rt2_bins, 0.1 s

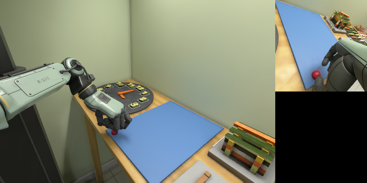R 189 203 894, 2 1 -100, 100 7 2, 20, tips 22 29 128, 23 84 130, 8 53 90, -13 48 80. Base. Camera 415 -185 1270, -28 85 -44, 95 32 0

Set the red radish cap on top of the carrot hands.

0 128 128 128 128 128 128 209 128 128 128 128 128 128 128 128 128 128 128 128 128 128 128
